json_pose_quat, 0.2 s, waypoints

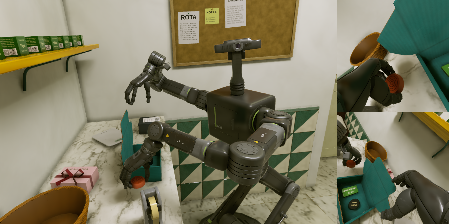R 417 -236 311, 16 3 -99, 96 20 17, 83, tips 15 -2 124, 21 95 127, 4 96 125, -13 96 122, -27 96 106. L 562 20 82, 0 0 -100, -95 30 0, 52, tips 15 -12 124, 21 -78 125, 4 -80 125, -12 -73 121, -28 -90 109. Base. Camera 773 713 608, -44 -83 -34, -87 49 -7
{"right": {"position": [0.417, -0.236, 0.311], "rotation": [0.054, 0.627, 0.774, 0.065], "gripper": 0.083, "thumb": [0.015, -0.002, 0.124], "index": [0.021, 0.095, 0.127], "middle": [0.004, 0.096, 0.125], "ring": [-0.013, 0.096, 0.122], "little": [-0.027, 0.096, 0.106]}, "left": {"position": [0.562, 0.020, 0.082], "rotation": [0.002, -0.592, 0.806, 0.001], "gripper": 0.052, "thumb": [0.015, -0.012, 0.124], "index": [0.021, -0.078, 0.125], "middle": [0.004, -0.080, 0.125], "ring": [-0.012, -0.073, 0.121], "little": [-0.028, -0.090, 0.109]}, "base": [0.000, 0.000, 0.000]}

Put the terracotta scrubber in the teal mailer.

{"right": {"position": [0.417, -0.235, 0.311], "rotation": [0.054, 0.627, 0.774, 0.064], "gripper": 0.084, "thumb": [0.015, -0.002, 0.125], "index": [0.021, 0.100, 0.125], "ring": [-0.013, 0.097, 0.122], "little": [-0.027, 0.097, 0.106]}, "left": {"position": [0.518, 0.048, 0.102], "rotation": [0.002, -0.534, 0.846, 0.002], "gripper": 0.038, "thumb": [0.016, -0.026, 0.122], "index": [0.021, -0.068, 0.124], "middle": [0.004, -0.075, 0.124], "ring": [-0.013, -0.073, 0.121]}}
